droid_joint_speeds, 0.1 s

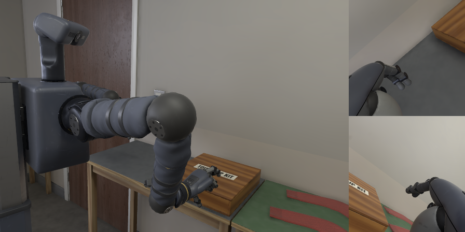R joints 6 107 -73 132 -72 -70 151, 385 -419 143, 77 -3 -64, 64 -1 77, 96, tips 16 -12 123, 24 104 125, 6 106 125, -10 40 66, -21 39 59. L joints 89 40 -89 134 -133 90 -84, 452 81 193, 9 -7 -99, -100 -1 -9, 59, tips 15 -9 125, 24 -84 125, 7 -84 125, -10 -40 66, -21 -39 60. Torso joints 699. Base. Camera -266 -884 564, 69 69 -22, 71 -70 6

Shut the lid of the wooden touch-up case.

done
